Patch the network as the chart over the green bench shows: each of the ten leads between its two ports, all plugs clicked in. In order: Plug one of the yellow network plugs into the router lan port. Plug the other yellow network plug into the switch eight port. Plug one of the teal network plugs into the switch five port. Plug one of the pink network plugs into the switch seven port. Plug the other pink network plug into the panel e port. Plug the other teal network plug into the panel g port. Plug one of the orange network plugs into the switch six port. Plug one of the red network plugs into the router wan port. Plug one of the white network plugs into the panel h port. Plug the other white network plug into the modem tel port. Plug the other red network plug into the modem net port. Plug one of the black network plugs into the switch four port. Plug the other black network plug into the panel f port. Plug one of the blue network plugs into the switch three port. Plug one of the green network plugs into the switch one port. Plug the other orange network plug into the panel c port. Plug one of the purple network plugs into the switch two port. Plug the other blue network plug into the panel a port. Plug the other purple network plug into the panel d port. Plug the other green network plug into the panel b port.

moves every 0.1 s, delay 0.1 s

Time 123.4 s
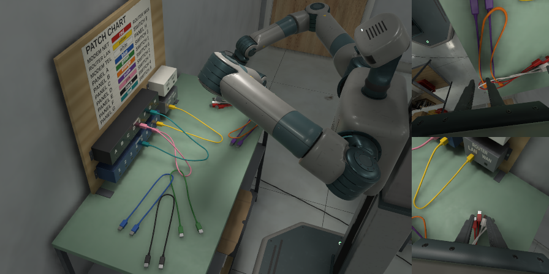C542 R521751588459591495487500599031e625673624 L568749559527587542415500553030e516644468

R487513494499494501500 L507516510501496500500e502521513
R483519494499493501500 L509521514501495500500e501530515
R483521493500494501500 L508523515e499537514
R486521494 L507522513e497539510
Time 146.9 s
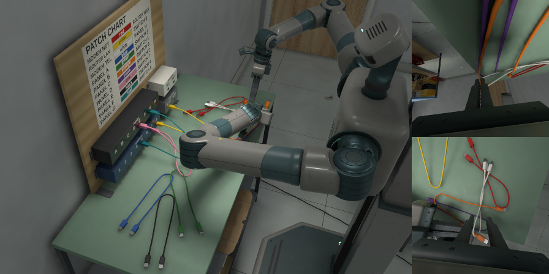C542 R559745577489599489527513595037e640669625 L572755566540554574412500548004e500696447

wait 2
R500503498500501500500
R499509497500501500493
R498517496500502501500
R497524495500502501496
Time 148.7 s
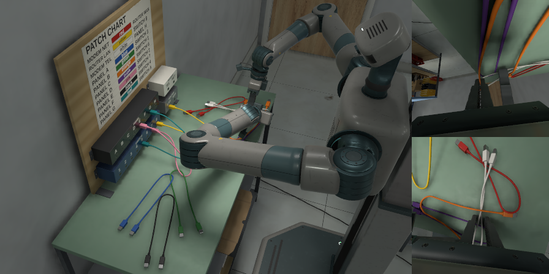C542 R556762574487599490530514594004e634674625 L572755566540554574412500548004e501696447

hold
hold
hold
hold
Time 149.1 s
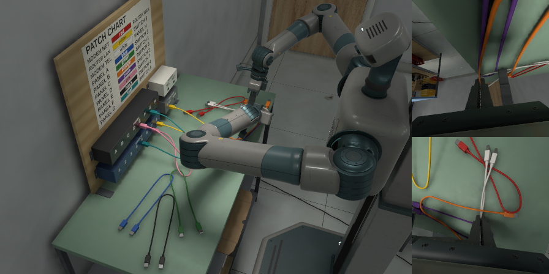C542 R556762574487599489530514594004e634674625 L572755566540554574412500548004e501696447

R502497498
R503494498
R506491498
R508489498
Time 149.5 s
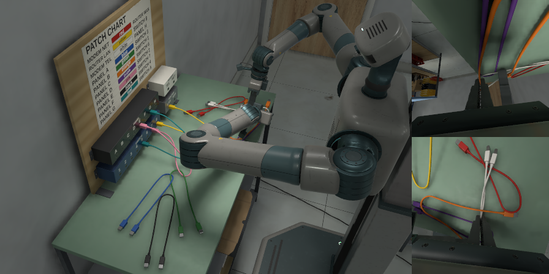C542 R557761574487599490530514594004e635673625 L572755566540554574412500548004e501696447

R508489497
R506491498
R504494498
hold
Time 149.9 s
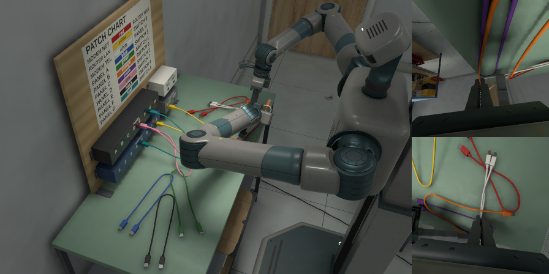C542 R559759574487599490530514594004e637673625 L572755566540554574412500548004e501696447

hold
hold
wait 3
R501498500
R501497501500499500500 L500499498
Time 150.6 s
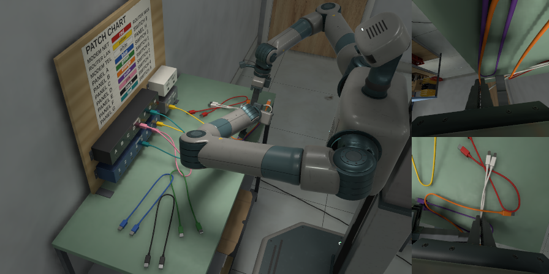C542 R559758574487599489530514594004e638673625 L572755566540554574412500548004e501696447

R502495504500496500500 L500499497
R503494506500494500500 L500500496
R504493509500492500500 L500501496
R505493510500491500500 L500501495
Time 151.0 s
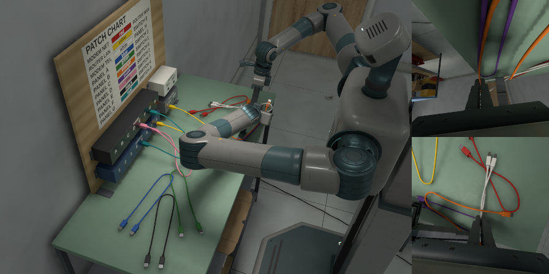C542 R560757576488599489525514596004e640673625 L572755565540554574412500548004e500696447

R505492511500491500500 L499501495
R505492511500491500500 L499501495
R505492510500491500500 L499501495
R504492510501492500500 L500501495e499496500
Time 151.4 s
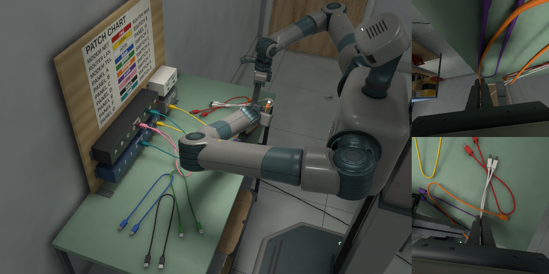C542 R562755580489599487515515598004e644673625 L571756564540554574412500548004e500697445

R503494507501494500500 Le499497500
R502496505501496500500 L500500497
R502497502
R501498500500498500500
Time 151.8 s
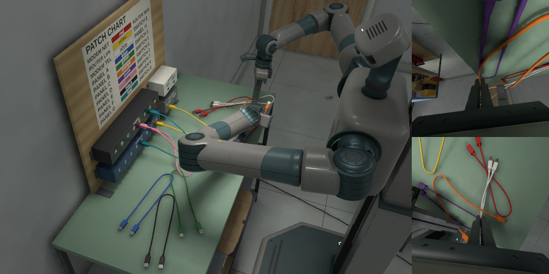C542 R562754582490599487509514599004e645673625 L571756563540554574412500547004e500696445

hold
R501499499
hold
hold
hold
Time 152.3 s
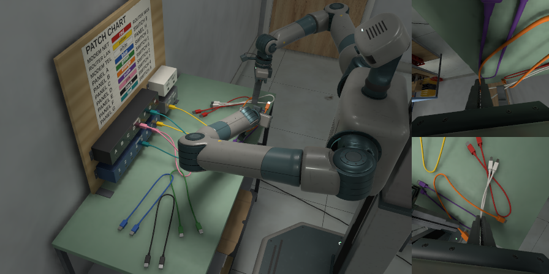C542 R562754582490599487508514599004e645673625 L571756563540554574412500548004e500696445

hold
R501500499499500500500 L500500498498500501500
R500501499497500500500 L500500498496500502500
R500505500494500501500 L500502498492501504500
R499508500490499501500 L499504497488502507500
R499510501488499501500e505505499 L498505497484502509500e515425543
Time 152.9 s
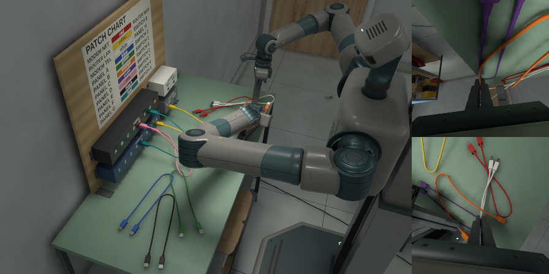C542 R562755582490598483508518598004e647674625 L571757563539559571412500548004e500688450

R499511501486498501500e506504500 L497506496481502511500e525414551
R499512501486498501500 L496506496481502511500
R499511500487499502500 L496505495482501510500e532435543
R500508500490499501500 L497503496486501508500e525461531
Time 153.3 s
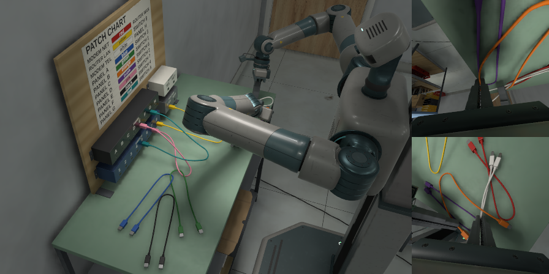C542 R562759583490594468506533594004e649675625 L570759562533576557414500550004e508663464

R500505499493499501500 L499502496490501506500e514483517
hold
L501500497497500502500
R500500499
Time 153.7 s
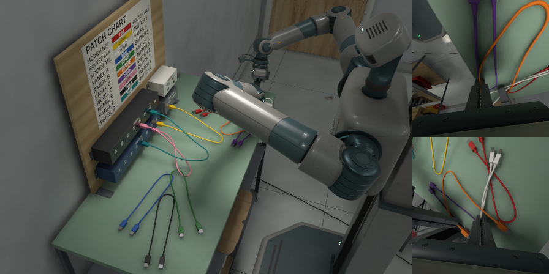C542 R562761583489591460504541591004e650676625 L569760562528583548414499551004e512659468

hold
hold
hold
R500498499500500500511 L500499499500500500518
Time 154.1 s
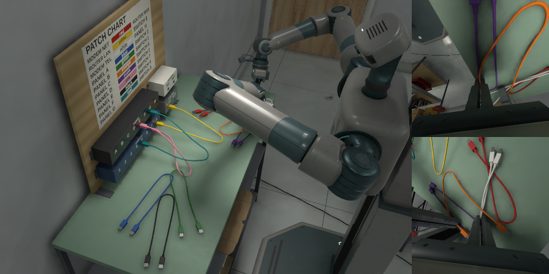C542 R562761583489591460504541591004e649676625 L569760562527584547414499551004e512658469

hold
hold
R501499499 L501499499
hold
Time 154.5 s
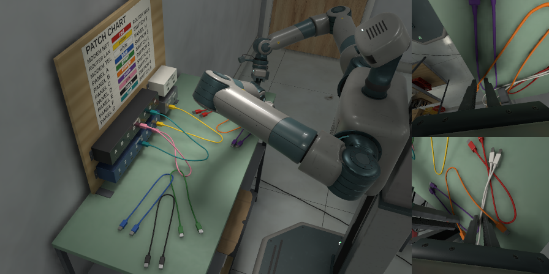C542 R562761583489591460504541591015e649676625 L569760562527584547414500551022e512659469

hold
hold
R501497500 L500497497
R501494501500500500508 L499494496501500500504
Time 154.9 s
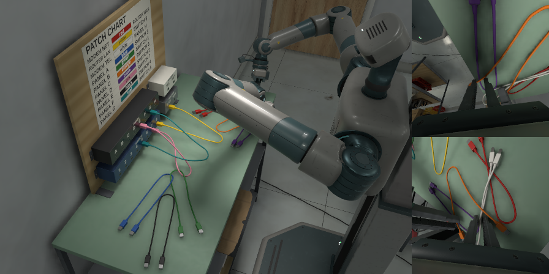C542 R562761583489591460504541591015e650676625 L569760562527584547414500551022e512658469

R501488504 L497487492
R502482506500500500508 L495480488500500500507
R503475509 L492472482
R503470511501502500504 L490465477499502500504
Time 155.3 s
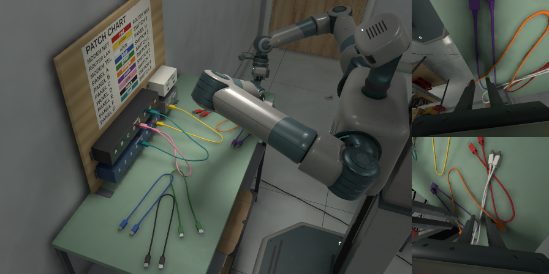C542 R562757584489591460504541591031e652675625 L568756559527584547414499551032e510654465

R500469511504506501500 L485462470498505501500
R496470509507511501500 L482461462496509503500
R490475506512519501500 L477464452493515505500
R484478503516526501500 L474468443491520506500
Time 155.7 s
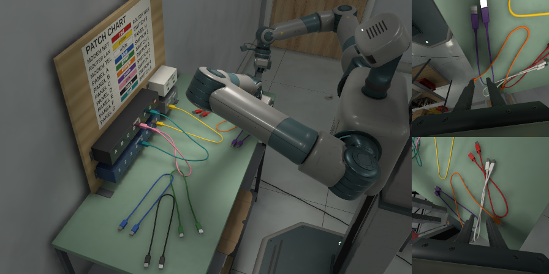C542 R562748588485593465511537592035e655674624 L562744550528586544417499556036e505647453

R480482501519531500500 L471473437490523508500
R478483500521533499500e466484502 L469476433489524509500e487492457
R478485499521532498500e453480501 L469478432489525510500e491486459
R480486499519530497500 L468479431490525511500
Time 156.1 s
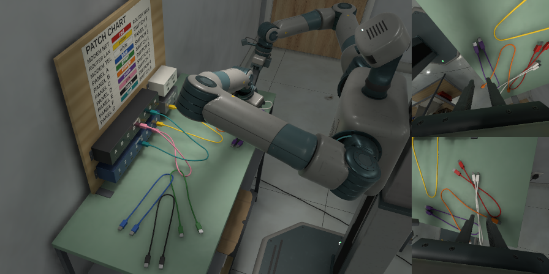C542 R556743589480597491542517589035e647670625 L552736531528592528433498574036e500644437

R484489499515523497500 L468479431491525511500
R489492499510517498500 L468479431492525512500
R495494499506510499500 L467479431492525513500e500481457
L467479431493525514500e503479455
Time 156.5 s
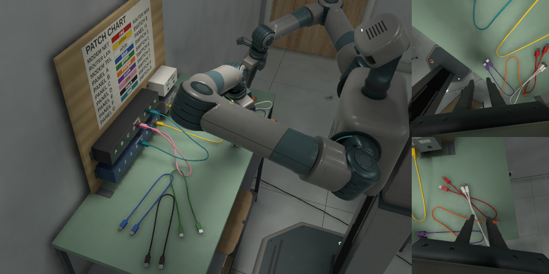C542 R550740589483598512564502577035e634665625 L541729509522597513456498590036e499638423

R500498499 L467479431494525514500e504480451
L467479431495525514500e506482448
L466479431496525514500e507484443
L466480431497525515500e510487439
